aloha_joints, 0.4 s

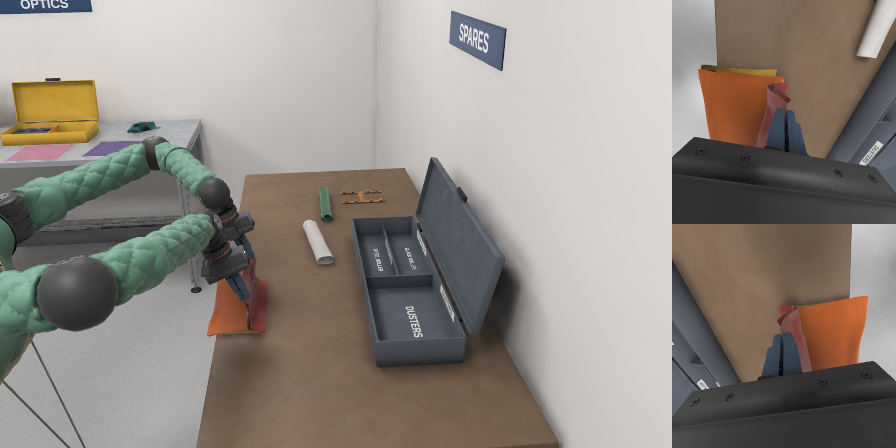R joints 111 26 -107 112 81 -73 -4, 741 33 906, 39 1 -92, -92 -3 -39, 2. L joints 98 58 -93 121 75 -81 -24, 735 256 905, 39 1 -92, 92 2 39, 2. Torso joints 495. Base. Camera 928 -1254 1686, 4 91 -42, 100 -5 -2
[1.718, 1.009, -1.623, 2.113, 1.304, -1.419, -0.418, 0.02, 1.940, 0.453, -1.874, 1.956, 1.413, -1.275, -0.065, 0.02, 0.495, 0.000, 0.000, 0.000]

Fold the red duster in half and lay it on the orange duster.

[1.658, 1.084, -1.657, 2.289, 0.987, -1.341, -0.262, 0.00, 1.944, 0.441, -1.951, 2.122, 1.094, -1.284, 0.198, 0.00, 0.495, 0.000, 0.000, 0.000]
